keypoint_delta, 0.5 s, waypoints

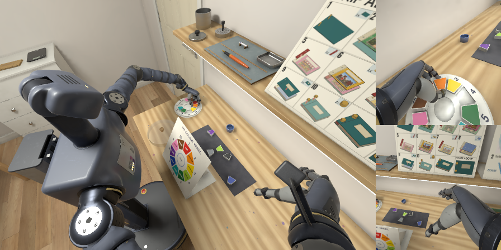R 172 389 134, -19 82 54, 94 0 34, 96, tips 15 -12 123, 21 106 124, 4 106 125, -13 107 122, -28 104 102. L -32 882 891, 6 90 -43, -100 6 0, 18, tips 16 -25 124, 16 -71 125, 7 -45 63, -10 -43 56, -22 -42 51. Camera 915, -8 78 62, 100 10 0

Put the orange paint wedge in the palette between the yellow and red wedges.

R500500500t500500500 L508500498501500504472505504t500492498i500509498m500500500r500500500l500500500
